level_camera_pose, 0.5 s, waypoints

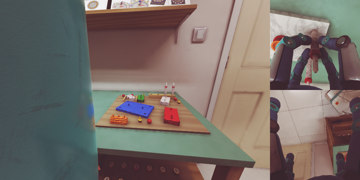R 367 -211 -329, 0 100 0, -51 0 86, 126, tips 0 -73 123, 72 0 123, 0 72 123, -72 0 123. L -520 164 558, -2 100 5, -67 2 -74, 19, tips 0 16 123, 16 0 123, 0 -16 123, -15 0 123. Base. Head 60 16. Camera 1036, 0 27 96, 100 0 0
R592447168500600500449500586126t500500500i500500500m500500500r500500500 L370541389498600505433502426019t500500500i500500500m500500500r500500500 B500500500 E500500

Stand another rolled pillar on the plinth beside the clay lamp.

L373528390498600505433502426028t500504500i504500500m500496500r495500500
